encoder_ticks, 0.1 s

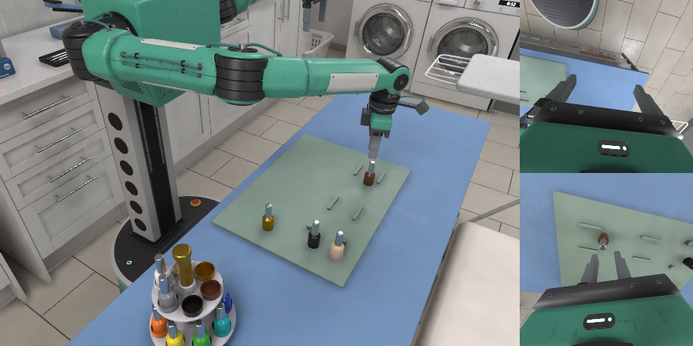R joints 94 -2 -104 57 -79 80 37, 688 78 126, 0 0 -100, 34 -94 0, 30. L joints 110 91 -81 133 110 -111 45, 338 423 309, 1 0 -100, 0 100 0, 110. Torso joints 612. Base. Camera 881 -823 721, -41 68 -61, 85 52 1
3117,2030,864,2696,1149,2962,2474,30,3300,3087,1128,3561,3298,785,2563,110,612,0,0,2048

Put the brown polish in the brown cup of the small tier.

3112,2009,865,2661,1149,2965,2463,30,3300,3086,1129,3561,3299,785,2564,110,613,0,0,2048
